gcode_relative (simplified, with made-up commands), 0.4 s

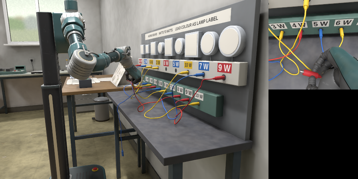R 384 -91 915, -15 62 -77, 92 -21 -34, 2, tips 18 34 107, 18 56 109, 6 46 63, -10 44 56, -22 42 51. Base. Camera 124 -1269 1085, 22 96 -18, 97 -23 -3

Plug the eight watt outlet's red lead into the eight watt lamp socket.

G91 G1 X16.0 Y-18.8 Z23.1 A5.7 B8.4 C-11.3 S0.0
